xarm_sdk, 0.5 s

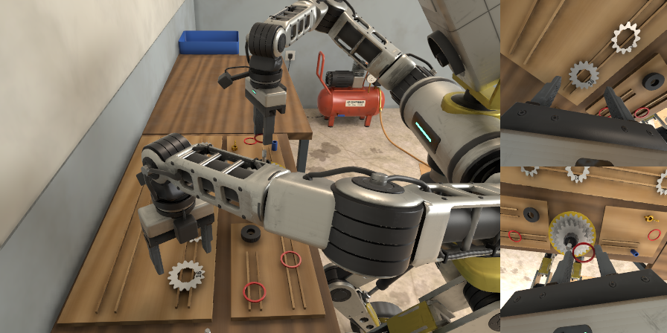R 420 -97 177, 0 0 -100, 42 -91 0, 41. L 557 180 78, 0 0 -100, -82 -57 0, 81. Base. Camera 428 584 554, 2 -82 -57, -100 -4 1
right.set_servo_cartesian([419.6, -97.3, 177.5, 179.8, 0.0, 24.7])
right.set_gripper_position(314)
left.set_servo_cartesian([557.2, 179.7, 77.6, 179.9, 0.0, -55.5])
left.set_gripper_position(624)
base.move(0.0, 0.0, 0.0)

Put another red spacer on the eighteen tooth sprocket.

right.set_servo_cartesian([415.4, -68.1, 174.2, 180.1, -0.2, 24.7])
right.set_gripper_position(241)
left.set_servo_cartesian([557.2, 179.4, 77.8, 179.9, 0.0, -55.5])
